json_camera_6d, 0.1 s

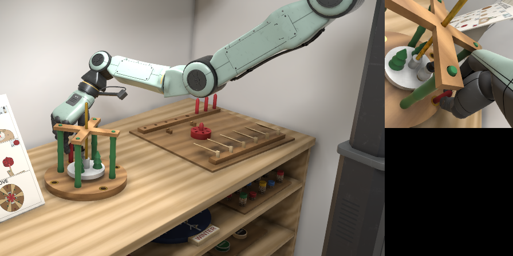R -359 57 1594, -17 91 38, -60 21 -77, 0, tips 20 42 148, 22 68 150, 8 54 76, -14 51 68. Base. Camera 726, 7 -93 -36
{"arm": {"position": [-0.359, 0.057, 1.594], "rotation": [0.784, 0.354, -0.510, -0.598, 0.209, -0.774], "gripper": 0.000, "thumb": [0.020, 0.042, 0.148], "index": [0.022, 0.068, 0.150], "middle": [0.008, 0.054, 0.076], "ring": [-0.014, 0.051, 0.068]}, "base": [0.000, 0.000, 0.000]}

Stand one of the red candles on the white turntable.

{"arm": {"position": [-0.359, 0.076, 1.600], "rotation": [0.786, 0.343, -0.514, -0.599, 0.214, -0.772], "gripper": 0.000, "thumb": [0.022, 0.063, 0.140], "index": [0.025, 0.047, 0.142], "middle": [0.008, 0.053, 0.077], "ring": [-0.013, 0.051, 0.068]}, "base": [0.000, 0.000, 0.000]}
